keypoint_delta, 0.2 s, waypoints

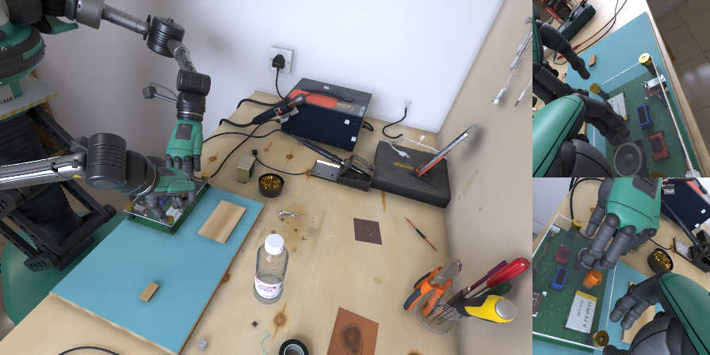R -160 476 447, 1 100 0, 55 0 84, 24, tips 15 27 125, 24 66 125, 6 66 126, -10 40 66, -22 40 59. L -169 497 583, 1 100 0, 10 0 100, 40, tips 15 -19 124, 24 -75 125, 6 -74 125, -10 -41 66, -21 -40 59. Base. Camera 558, 5 64 77, 100 -7 0

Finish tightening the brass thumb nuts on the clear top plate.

R480500510498500496502500504t500499500i500501500m500500500r500500499l500500500 L500508502498500485501500512t501494500i500503500m500503500r500500499l500500499 B500500500
